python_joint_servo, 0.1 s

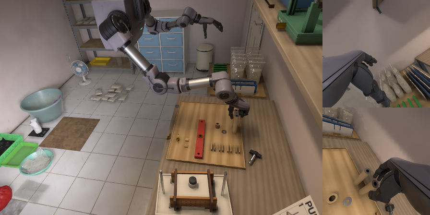R joints 33 5 70 24 -72 -32, 646 -256 136, 0 0 -100, 87 50 0, 38, tips 15 20 124, 23 73 125, 5 73 126, -11 40 66, -27 38 60. L joints -8 51 132 19 -57 39, 499 380 347, 43 0 -90, -90 0 -43, 96, tips 15 12 123, 26 -105 124, 5 -106 125, -16 -106 122, -40 -102 103. Torso joints 558. Base. Camera 503 -1161 872, -22 77 -61, 97 21 -8
right.servo_j([0.576, 0.083, 1.228, 0.412, -1.251, -0.565])
right.gripper.move(0.038)
right.move_thumb(0.015, 0.020, 0.124)
right.move_index(0.023, 0.073, 0.125)
right.move_middle(0.005, 0.073, 0.126)
right.move_ring(-0.011, 0.040, 0.066)
right.move_little(-0.027, 0.038, 0.060)
left.servo_j([-0.133, 0.892, 2.310, 0.327, -0.992, 0.674])
left.gripper.move(0.096)
left.move_thumb(0.015, 0.012, 0.123)
left.move_index(0.026, -0.105, 0.124)
left.move_middle(0.005, -0.106, 0.125)
left.move_ring(-0.016, -0.106, 0.122)
left.move_little(-0.040, -0.102, 0.103)
torso.move(0.558)
base.move(0.000, 0.000, 0.000)

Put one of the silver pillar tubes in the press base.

right.servo_j([0.571, 0.080, 1.178, 0.417, -1.198, -0.588])
right.gripper.move(0.039)
right.move_thumb(0.015, 0.021, 0.124)
right.move_ring(-0.011, 0.040, 0.067)
left.servo_j([-0.133, 0.893, 2.310, 0.327, -0.991, 0.675])
